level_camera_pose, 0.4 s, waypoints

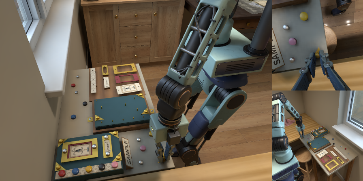R 91 613 389, 0 100 0, 96 0 26, 13. Base. Camera 632, 0 65 76, 100 0 0
R523653347500600500596500526013 B500500500

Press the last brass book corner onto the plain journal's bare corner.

R523652347500600500596500526000
